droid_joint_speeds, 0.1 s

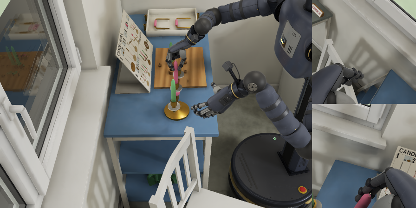R joints 61 30 -54 109 34 -96 86, 588 -94 288, 13 30 -95, 92 -40 0, 10, tips 15 33 124, 25 57 125, 7 60 125, -10 43 56, -22 42 51. L joints 44 47 -14 118 63 -90 102, 551 219 394, 25 -80 -55, -75 -52 42, 96, tips 15 12 123, 21 -106 124, 4 -106 125, -13 -107 122, -28 -104 102. Torso joints 768. Base. Camera 843 1122 1332, -9 -69 -72, -98 18 -6

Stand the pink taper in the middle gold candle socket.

[0.02, -0.01, 0.01, -0.01, 0.01, -0.02, 0.00, 1.00, -0.011, -0.144, 0.052, 0.016, 0.075, 0.029, 0.002, 0.065, 0.029, 0.000, 0.000, 0.000, 0.000, 0.000, 0.000, -0.01, 0.00, 0.00, 0.00, 0.00, 0.01, 0.00, 0.00, 0.000, 0.000, 0.000, 0.000, 0.000, 0.000, 0.000, 0.000, 0.000, 0.000, 0.000, 0.000, 0.000, 0.000, 0.000, 0.003, 0.000, 0.000, 0.00]
